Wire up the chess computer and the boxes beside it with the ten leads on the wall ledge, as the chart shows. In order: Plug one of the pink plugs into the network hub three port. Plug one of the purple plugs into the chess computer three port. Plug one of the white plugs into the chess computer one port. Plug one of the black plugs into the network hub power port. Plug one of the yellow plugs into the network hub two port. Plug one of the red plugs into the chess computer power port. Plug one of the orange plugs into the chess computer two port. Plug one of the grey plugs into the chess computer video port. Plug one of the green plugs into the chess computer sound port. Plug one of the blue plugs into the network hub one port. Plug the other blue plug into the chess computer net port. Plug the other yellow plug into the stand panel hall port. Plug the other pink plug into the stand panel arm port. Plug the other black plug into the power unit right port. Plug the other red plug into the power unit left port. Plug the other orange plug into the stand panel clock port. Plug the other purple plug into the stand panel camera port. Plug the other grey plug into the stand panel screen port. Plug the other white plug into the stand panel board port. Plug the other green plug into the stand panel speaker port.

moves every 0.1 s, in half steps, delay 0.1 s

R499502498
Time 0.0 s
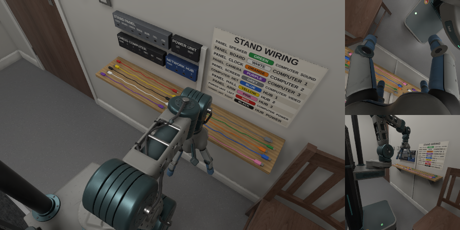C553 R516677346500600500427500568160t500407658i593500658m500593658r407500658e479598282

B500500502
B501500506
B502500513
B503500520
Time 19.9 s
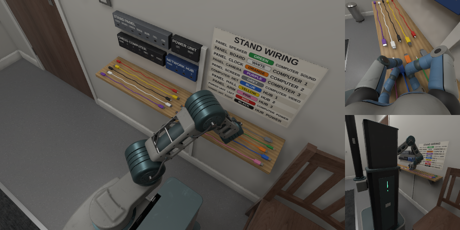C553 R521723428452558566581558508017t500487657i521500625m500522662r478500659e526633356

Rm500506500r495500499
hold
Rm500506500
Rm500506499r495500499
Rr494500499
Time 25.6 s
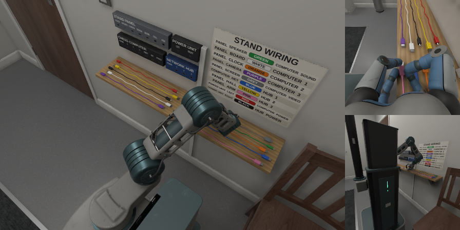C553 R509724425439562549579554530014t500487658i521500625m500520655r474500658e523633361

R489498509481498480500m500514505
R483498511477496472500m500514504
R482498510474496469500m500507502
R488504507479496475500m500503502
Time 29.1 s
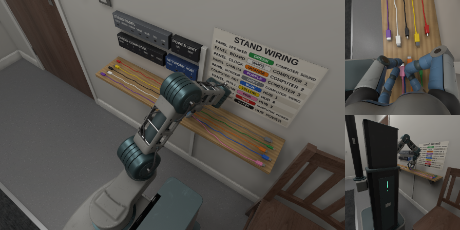C553 R517722433460585535592537514014t500487658i521500625m500520657r478500660e509626368

R500506500
hold
Rr504500499
hold
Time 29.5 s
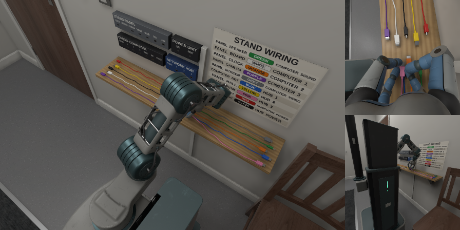C553 R517723433460585535592537514015t500487658i521500625m500520657r478500660e509626368

Rm500507500r494500500
Rm500506499
Rm500506499r494500499
Rm500505500r496500499
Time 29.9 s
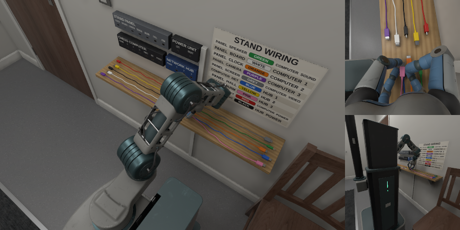C553 R517723433460585535592537514019t500487658i521500625m500525657r474500660e509626368

Rm500503501r498500499
hold
Rr500500499
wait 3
R503500497503500503500
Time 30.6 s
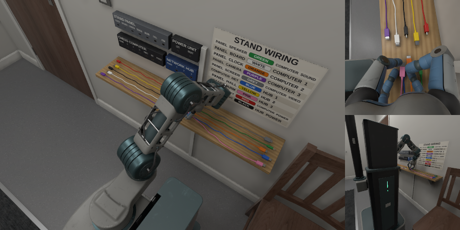C553 R517723433460585535592537514023t500487658i521500625m500529658r472500658e509626368

R508502494506500508500
R512502490512502514500
R513504487515502518500
R514504486517502520500
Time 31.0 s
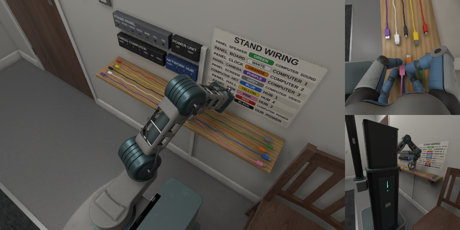C553 R519723432455580540589543516023t500487658i521500625m500529658r472500658e516630366

R516504484517502520500
R516506484518502519500
R514506486517502517500
R511504488513502515500
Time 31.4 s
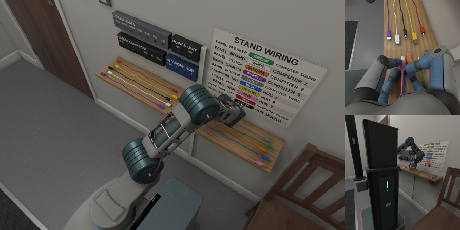C553 R522724429445567550583552521023t500487658i521500625m500529658r472500658e526637361

R508502494509502511500
R503502497505502506500
hold
hold
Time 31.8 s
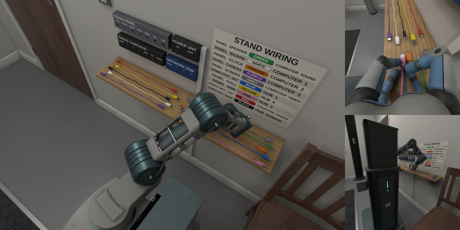C553 R523724427442560554579556523023t500487658i521500625m500528658r472500658e530640360

Rm500494501r506500501
hold
Rm500493500r506500501
Rm500493499r508500499
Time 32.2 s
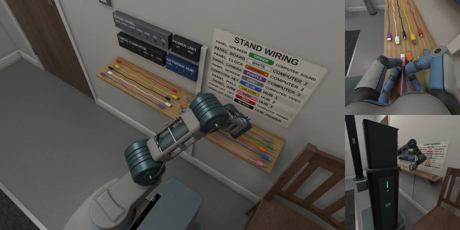C553 R523724427442560554579556523017t500487658i521500625m500523659r477500659e530640360

Rm500495499r505500499
hold
hold
hold
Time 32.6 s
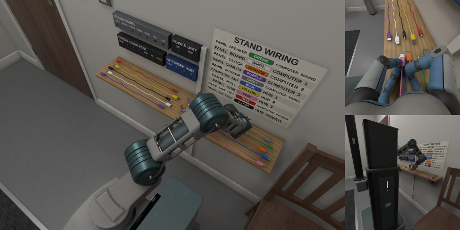C553 R523724427442560554579556523013t500487658i521500625m500518658r481500658e530640360

hold
Rm500493499r508500499
hold
Rm500492499r508500498
Rm500493499r510500497
Rm500492498r511500496
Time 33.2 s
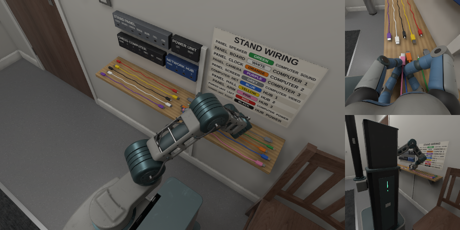C553 R523724427442560554579556523009t500487658i521500625m500515658r485500658e530640360

Rm500491497
hold
Rm500491496
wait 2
R499486498500504500500
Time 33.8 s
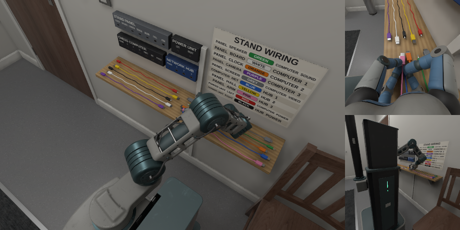C553 R523724427442560554579556523008t500487658i521500625m500514659r486500659e530640360

R499470498501510502500
R499444498501516502500
R499422498503524503500
R499398498504530502500
